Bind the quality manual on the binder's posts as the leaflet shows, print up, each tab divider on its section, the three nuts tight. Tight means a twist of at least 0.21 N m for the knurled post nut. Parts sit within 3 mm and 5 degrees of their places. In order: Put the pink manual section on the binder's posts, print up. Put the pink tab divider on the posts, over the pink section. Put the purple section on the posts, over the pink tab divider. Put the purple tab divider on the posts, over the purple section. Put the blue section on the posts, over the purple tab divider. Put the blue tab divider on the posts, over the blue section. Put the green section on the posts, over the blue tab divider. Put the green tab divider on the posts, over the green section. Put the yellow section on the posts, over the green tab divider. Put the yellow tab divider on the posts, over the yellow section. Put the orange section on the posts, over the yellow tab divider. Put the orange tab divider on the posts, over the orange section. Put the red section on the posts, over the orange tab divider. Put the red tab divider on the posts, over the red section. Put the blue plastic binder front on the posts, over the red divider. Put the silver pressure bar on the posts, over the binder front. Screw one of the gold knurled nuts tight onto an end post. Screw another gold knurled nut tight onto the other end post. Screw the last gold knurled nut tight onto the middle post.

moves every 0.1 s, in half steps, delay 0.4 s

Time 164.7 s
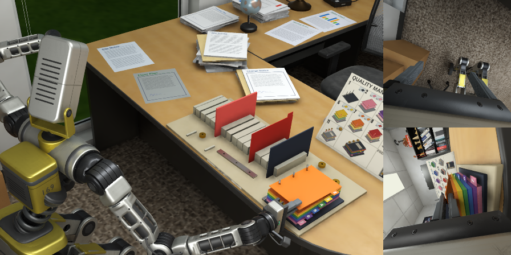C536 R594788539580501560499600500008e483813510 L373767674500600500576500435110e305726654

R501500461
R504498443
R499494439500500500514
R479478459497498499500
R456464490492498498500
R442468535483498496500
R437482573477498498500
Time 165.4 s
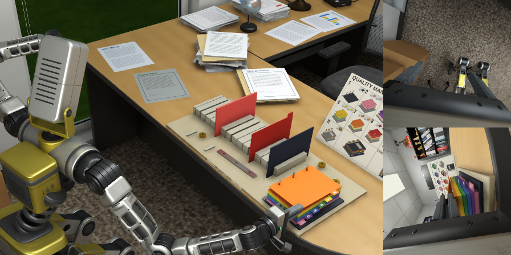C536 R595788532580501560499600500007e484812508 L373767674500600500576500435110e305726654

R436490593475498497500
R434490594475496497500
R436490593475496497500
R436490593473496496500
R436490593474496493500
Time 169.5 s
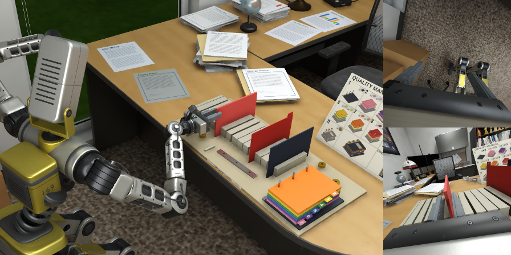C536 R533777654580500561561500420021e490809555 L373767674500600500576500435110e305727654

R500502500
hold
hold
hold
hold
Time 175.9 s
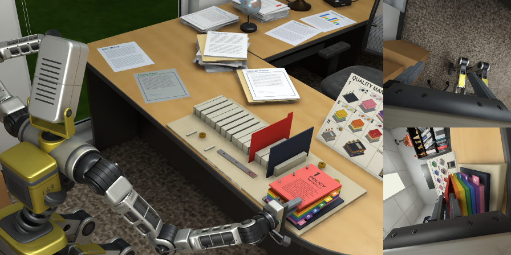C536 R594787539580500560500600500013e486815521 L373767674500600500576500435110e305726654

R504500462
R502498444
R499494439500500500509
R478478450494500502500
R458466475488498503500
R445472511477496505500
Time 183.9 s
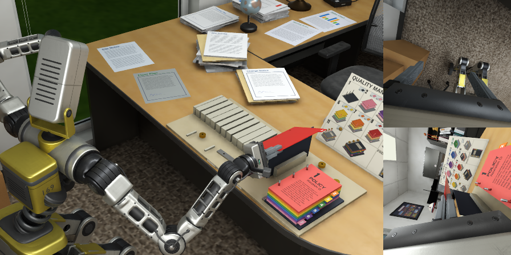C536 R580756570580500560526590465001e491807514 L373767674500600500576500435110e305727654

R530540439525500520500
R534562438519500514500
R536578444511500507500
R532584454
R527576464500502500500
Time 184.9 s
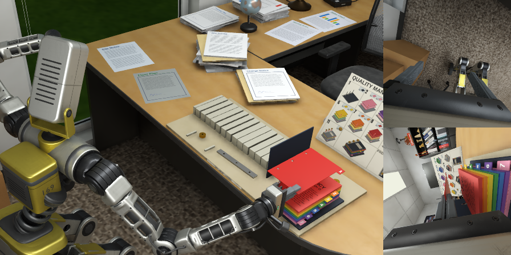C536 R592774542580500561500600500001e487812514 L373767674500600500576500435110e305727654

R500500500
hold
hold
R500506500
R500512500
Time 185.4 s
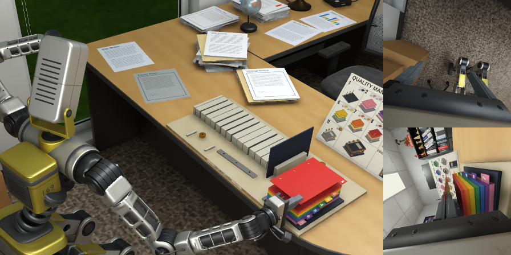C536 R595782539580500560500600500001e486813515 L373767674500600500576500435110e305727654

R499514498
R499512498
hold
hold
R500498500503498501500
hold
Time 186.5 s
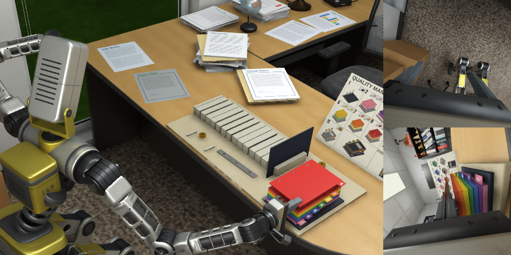C536 R594785539580500561499600501001e485814515 L373767674500600500576500435110e305727654

hold
hold
hold
hold
R503500482
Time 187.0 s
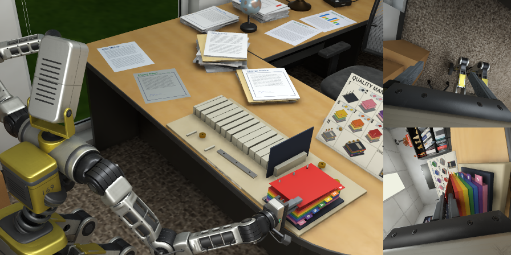C536 R594785539580501560499600500007e485814515 L373767674500600500576500435110e305727654

R503498460
R502498444
R499494442500500500514
R481478455493500497500
R462464481487500494500
R455468522477498491500
R458480553469496489500
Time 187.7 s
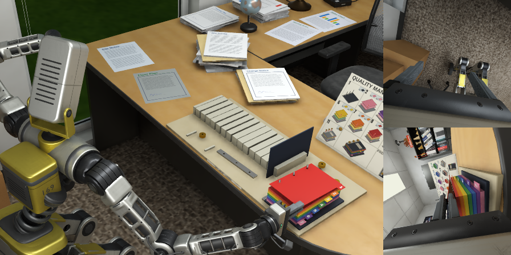C536 R595785532580501560499600500007e486812512 L373767674500600500576500435110e305727654

R460488568465496486500
R463490569466498484500
R467492564465498482500
R470492557467496481500
R472494553468496480500
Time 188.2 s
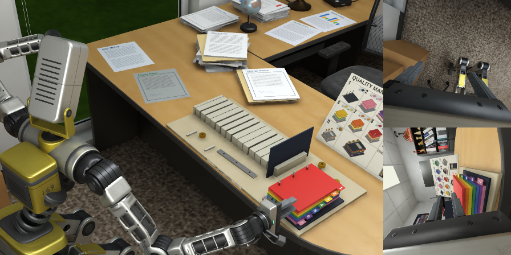C536 R586779532579505561505599484021e482813507 L373767674500600500576500436110e305727654

R477496550469498477500
R481498545471498476500
R484500541471496476500
R487502539471496473500
R489500538473496472500
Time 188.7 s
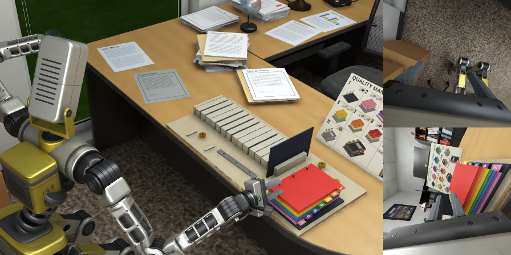C536 R578776548579512560521587455021e479815506 L373767674500600500576500435110e305727654

R488502536474498474500
R488502536472498475500
R489502535471496473500
R489500535473496472500
R489502535473498472500
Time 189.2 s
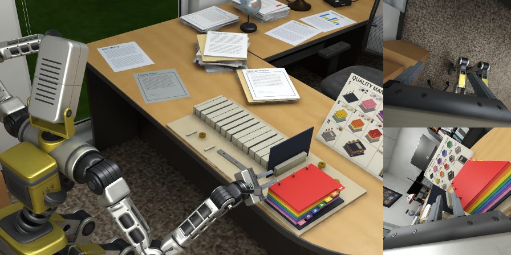C536 R574776559580509559541564435021e477816505 L373767674500600500576500435110e305727654

R488502536473498472500
R488502536474496474500
R490502540474496474500
R498502549475498476500
R505500561480498480500
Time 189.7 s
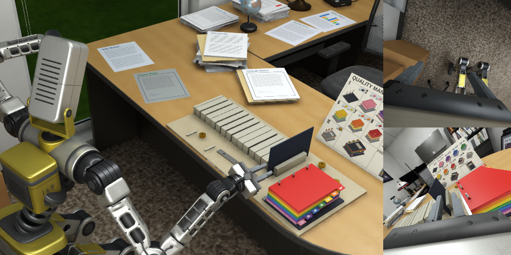C536 R571777568581505559553537424021e477815504 L373767674500600500576500435110e305727654

R513500558488498489500
R515500545
R509502525
hold
R500500500
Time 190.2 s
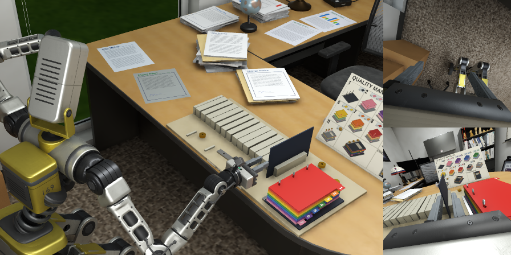C536 R570777581580500560560502420021e480815507 L373767674500600500576500435110e305727654

hold
hold
hold
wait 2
R501500497
hold
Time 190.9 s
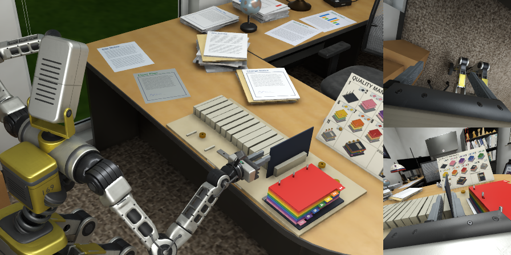C536 R572777587579500561561500421021e483815512 L373767674500600500576500435110e305727654

R500500500
hold
R505500504
R512500511
R522500519
R529500524
R529500524
R525500520
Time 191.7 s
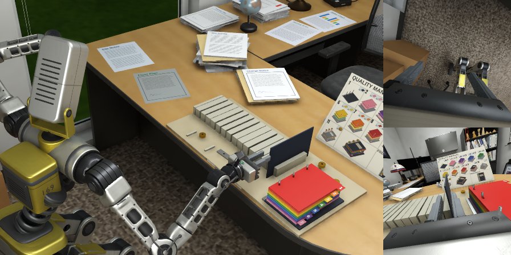C536 R572777587579500561561500421021e483814512 L373767674500600500576500435110e305727654

R516500514
R509500506
hold
hold
R500500500500500500478
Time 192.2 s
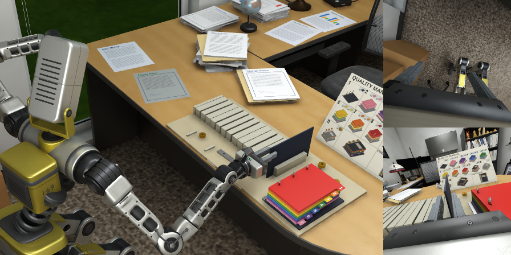C536 R579777593579500561561500421021e488812517 L373767674500600500576500435110e305727654

hold
hold
hold
hold
hold
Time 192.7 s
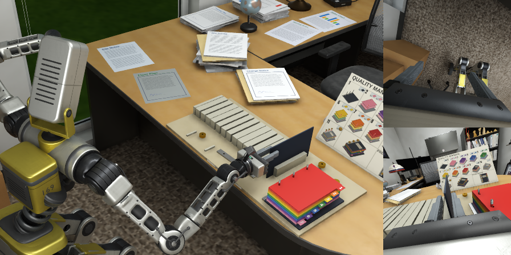C536 R580777594579500561561500421021e489812518 L373767674500600500576500435110e305727654

hold
hold
R498500501
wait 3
R500484500
R500462500
R500428500
R501414497504500500500
R503430482514500508500
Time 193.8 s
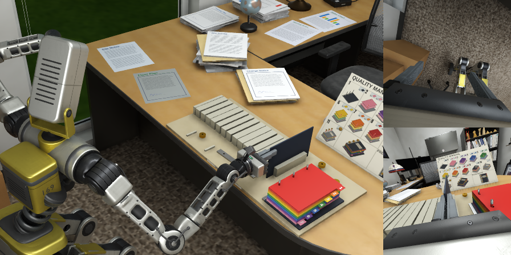C536 R580777594580500561561500420003e489812519 L373767674500600500576500435110e305727654

R507464467524500516500
R513492456529500520500
R513508454530500521500
R513512454530500521500
R512514455528502522500
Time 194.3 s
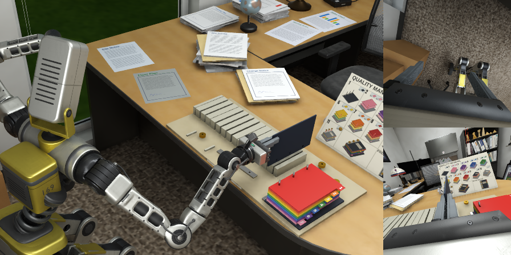C536 R580763593580500561561502420003e495805520 L373767674500600500576500436110e305727654

R512514455528502522500
R513512454530500521500
R513514454531500523500
R512514455531502523500
R512514455528502522500
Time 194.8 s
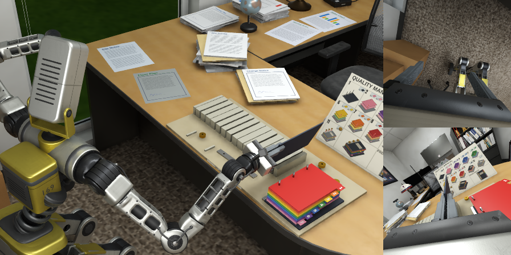C536 R583762582579499561557534426003e492808517 L373767674500600500576500435110e305727654

R512514455528500522500
R513514456530500521500
R513512456530500521500
R513512454531500523500
R513512454531500523500
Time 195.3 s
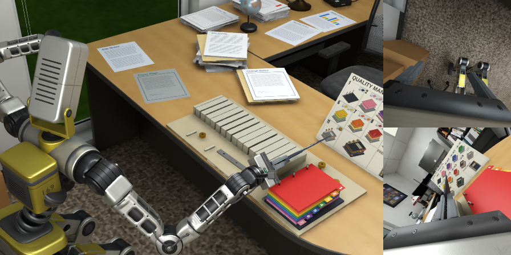C536 R586766570580500560546564439003e489811516 L373767674500600500576500435110e305727654

R512514455528500522500
R512514455528502522500
R512514455529502524500
R513514456531500523500
R513514456530500521500
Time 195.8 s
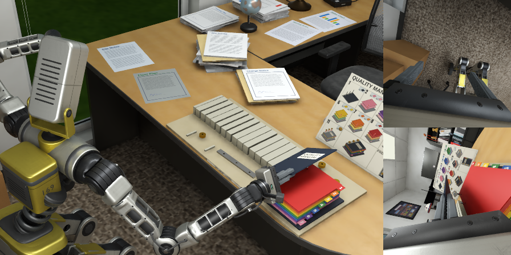C536 R589770556580500561529588462003e487812516 L373767674500600500576500435110e305727654

R511518458527500521500
R509526466522500517500
R506532475516500511500
R504532488509502506500
R501522494
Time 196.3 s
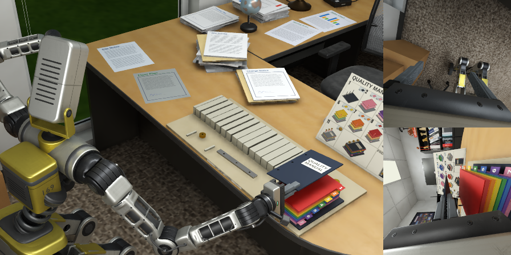C536 R592774545580500561511598485003e488812516 L373767674500600500576500435110e305727654

R500512500
hold
R500500500502498499500
hold
R500498500
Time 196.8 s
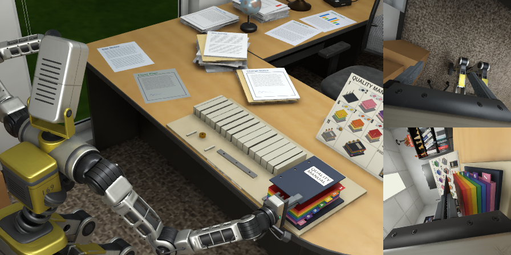C536 R594781539580500560500600500003e486814517 L373767674500600500576500435110e305727654

hold
hold
R500498500
R500496500
hold
hold
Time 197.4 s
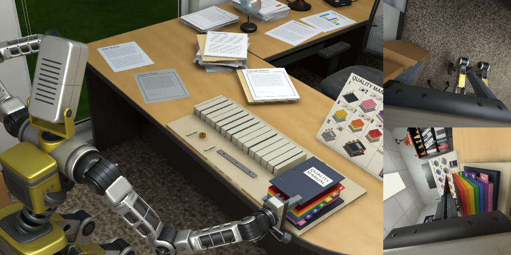C536 R594782539580500561500600500003e486814517 L373767674500600500576500435110e305727654

hold
R500506500
R500512500
R500516500
R500512500
R499508498
hold
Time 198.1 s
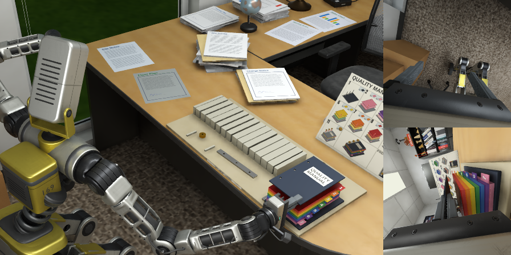C536 R594782539580500561500600500003e486814517 L373767674500600500576500435110e305727654

hold
hold
R498498501500500500510
R498498501500500500507
hold
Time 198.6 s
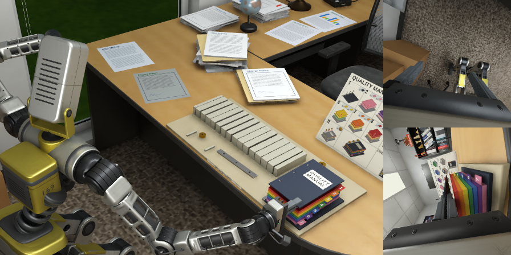C536 R594785538580500561500600500003e485815517 L373767674500600500576500435110e305727654

hold
hold
hold
R503500486
R503500472
R503498456
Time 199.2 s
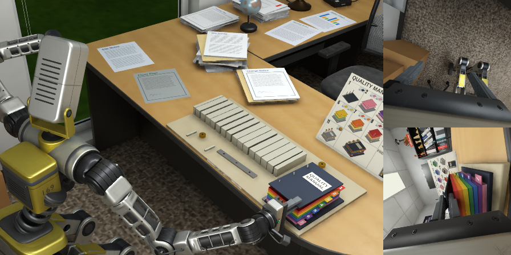C536 R594785539580500561500600500010e485815517 L373767674500600500576500435110e305727654

R503498448
R497490447
R489482453
R483478466
R484478479
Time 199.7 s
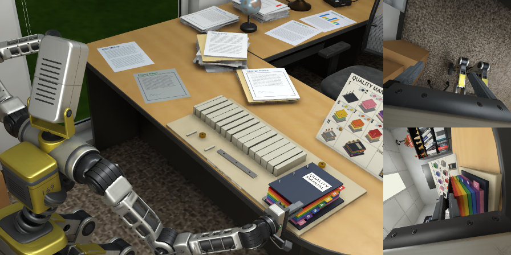C536 R594785532580500561500600500010e486813515 L373767674500600500576500435110e305727654

R490486492
R496496498
hold
R500500500
hold
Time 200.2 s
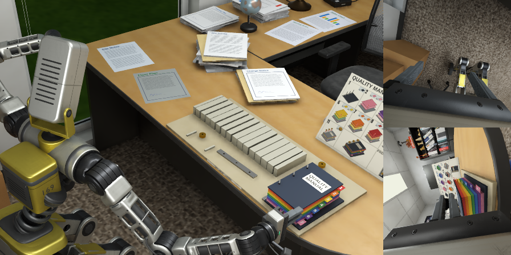C536 R591780522580500561500600500010e486811510 L373767674500600500576500435110e305727654

R500496500e499494498 L500496500e500494500
R500486500e499486498 L500488500e500486500
R500476500e499476498 L500478500e500476500
R500468500e500468500 L500468500e500468500
R500460500e500460500 L500460500e500460500
R500454500e502456499 L500452500e500456500
R500446500e503454498 L500446500e502452499
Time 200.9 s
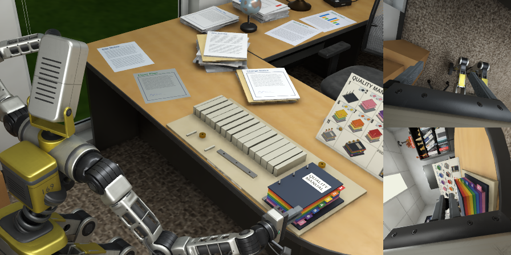C536 R591779522580500561500600500010e485810510 L373766674500600500576500436110e305725654

R500450500e502456499 L500452500e502454499
R500454500e502456499 L500454500e502456499
R500462500e500460500 L500460500e500458500
R500460500e500460500 L500460500e500458500
R500462500e498460501 L500462500e500460500
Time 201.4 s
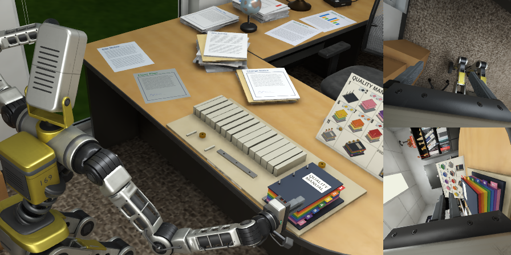C536 R591767522580500561500600500010e486799509 L373754674500600500576500436110e306715654

R500458500e500458500 L500458500e500458500
R500460500e500458500 L500460500e500460500
R500458500e500458500 L500458500e500458500
R500458500e500458500 L500460500e500458500
R500456500e500458500 L500456500e500458500
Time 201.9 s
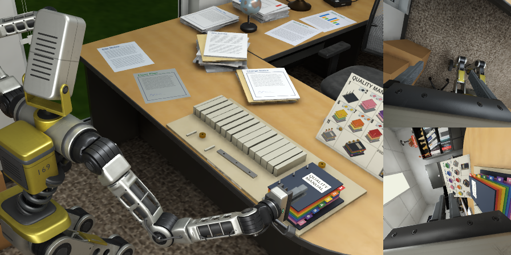C536 R591756522580500561500600500010e486788509 L373743674500600500576500435110e306703653

R500458500e500458500 L500458500e500460500
R500460500e498460501 L500460500e500460500
R500460500e500460500 L500460500e500460500
R500462500e500460500 L500460500e500460500
R500460500e500460500 L500460500e500458500
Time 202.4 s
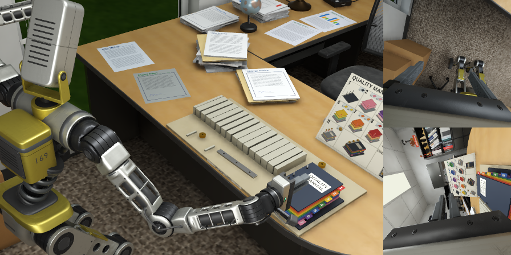C536 R591746522580500561500600500010e486777509 L373733674500600500576500435110e306692653

R500460500e500460500 L500460500e500458500
R500460500e500460500 L500460500e500460500
R500460500e500460500 L500460500e500460500
R500460500e500460500 L500460500e500460500
R500462500e500460500 L500462500e500460500
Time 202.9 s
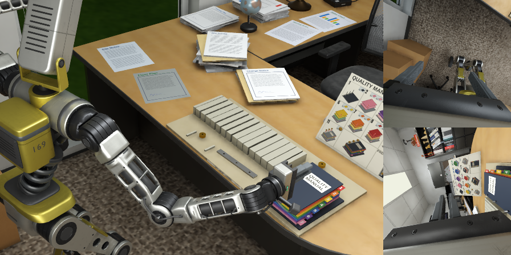C536 R591734522580500561500600500010e486766509 L373721674500600500576500436110e306681653

R500460500e500460500 L500460500e500460500
R500460500e500460500 L500460500e500460500
R500462500e498460501 L500462500e499462503
R500470500e498462504 L500472500e498464504
R500482500e498474504 L500482500e499476503
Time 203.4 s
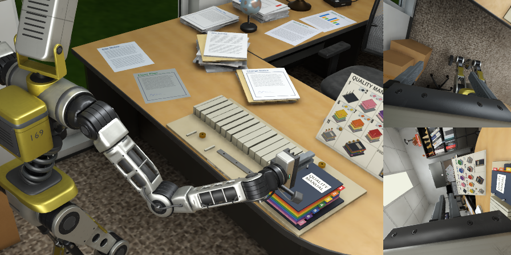C536 R591723522580500561500600500010e486756509 L373710674500600500576500435110e306670653

R500492500e498488501 L500490500
hold
R500498500
hold
hold
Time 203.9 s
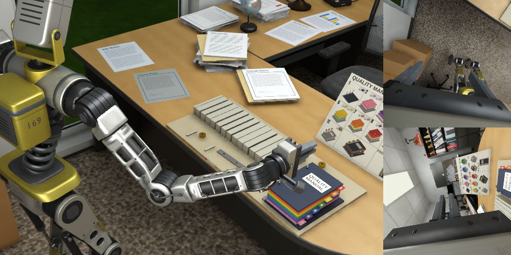C536 R591715522580500561500600500010e485746510 L373702674500600500576500435110e305661654

R494494516493500507532 L500500500
R488488536485502514500
R478482562473502522500
R468478580465502527500
R461476591462500529500
R460476597460498530500
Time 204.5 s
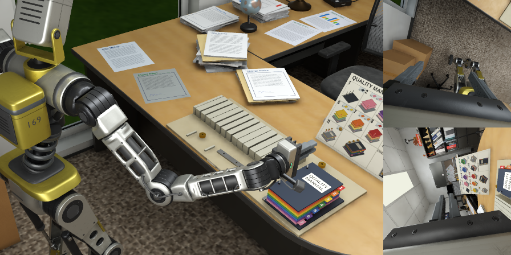C536 R590714523580503561498600498015e485745509 L373702674500600500576500435110e305661654

R458478598461494527500
R456480594460490523500
R460486582466488517500
R467488571473488513500
R468492565476488511500
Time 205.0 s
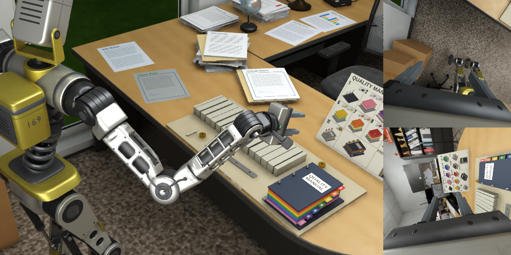C536 R583709542576535555477593472042e490736502 L373702674500600500576500435110e305661654

R469494563477486508500
R468498561477484505500e528466537
R468498565477482505500e531496563
R460502580472474501500e532508584
R451508590465468494500
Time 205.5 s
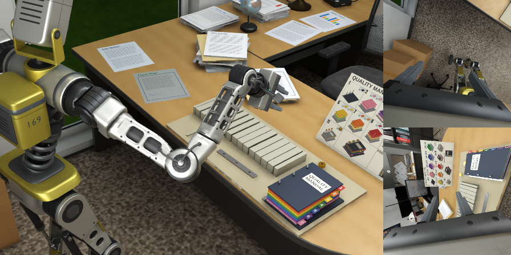C536 R573705566563565543466573441042e500713499 L373702674500600500576500435110e305661654

R444522595460462485500
R441532590458456479500
R442546577458452475500
R442558565457450470500
R441570552456448471500
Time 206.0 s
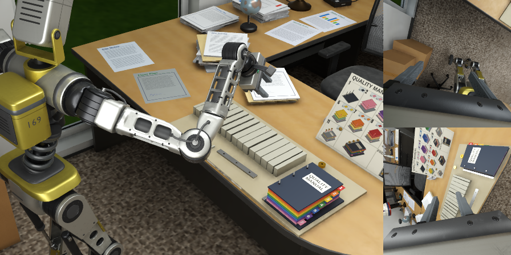C536 R563706585555576536479554418042e508710515 L373702674500600500576500435110e305661654

R439576539455448474500
R440580524456446478500
R437584516453446485500
R436586507454444494500
R434586501454444503500
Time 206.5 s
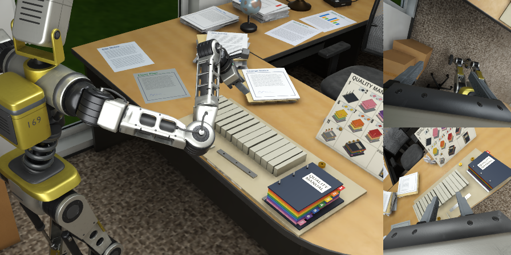C536 R547719605559576529527515405042e509714527 L373702674500600500576500435110e305661654

R435582491455444512500
R433578488455444519500e500502500
R434572485458444527500
R435566484461446532500
R439560482466448536500
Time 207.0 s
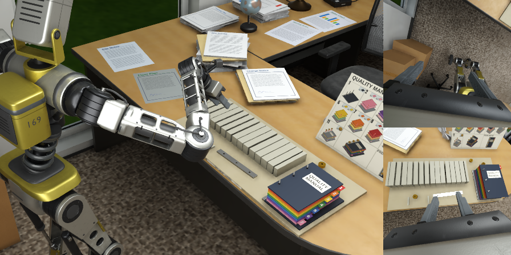C536 R531741608553581525570475433042e508718526 L373702674500600500576500435110e305661654

R442552480470452538500
R454538484476462534500
R467526490483472525500
R482514495490486514500
R492504498
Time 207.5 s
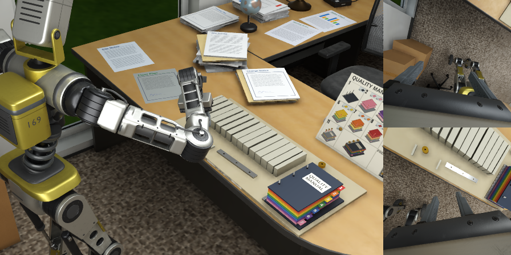C536 R515759605525596513596478481042e507720528 L373702674500600500576500435110e305661654

hold
R502500499500500500500
R502500499
hold
B500500496
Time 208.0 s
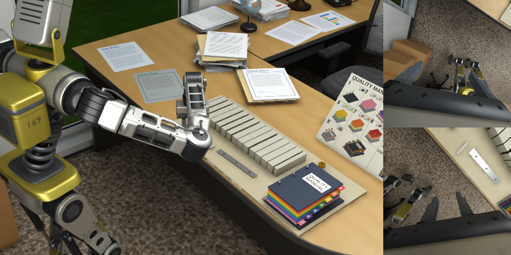C536 R506767602500600500600500509042e507722531 L373702674500600500576500435110e305661654

B500500488
B500500477
B500500466
R502500499 B500500457
L503500501 B500500448
